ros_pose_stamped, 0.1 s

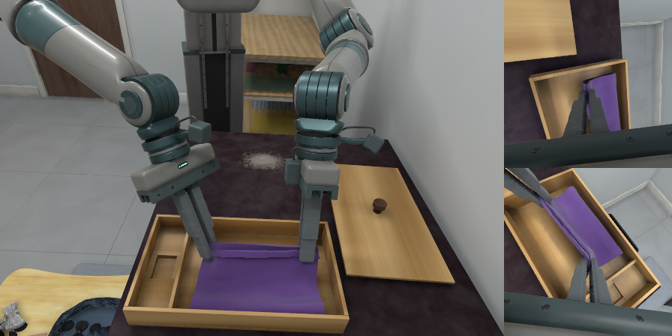R 810 -121 61, 43 26 -86, 57 -82 4, 6. L 848 41 61, 38 -9 -92, 90 -22 39, 7. Base. Camera 1153 -139 497, -77 19 -61, 21 98 4
right_pose: {position: {x: 0.8104, y: -0.1209, z: 0.0607}, orientation: {x: -0.919, y: -0.295, z: -0.256, w: 0.060}}
right_gripper: {position: 0.0064}
left_pose: {position: {x: 0.8484, y: 0.0412, z: 0.0608}, orientation: {x: 0.770, y: 0.606, z: 0.124, w: 0.155}}
left_gripper: {position: 0.0065}
base: {forward: 0.0000, left: 0.0000, turn_left: 0.000}

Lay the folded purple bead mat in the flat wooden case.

right_pose: {position: {x: 0.7827, y: -0.1161, z: 0.0353}, orientation: {x: -0.930, y: -0.286, z: -0.212, w: 0.087}}
right_gripper: {position: 0.0043}
left_pose: {position: {x: 0.8210, y: 0.0494, z: 0.0369}, orientation: {x: 0.778, y: 0.611, z: 0.091, w: 0.110}}
left_gripper: {position: 0.0053}
base: {forward: 0.0000, left: 0.0001, turn_left: 0.000}
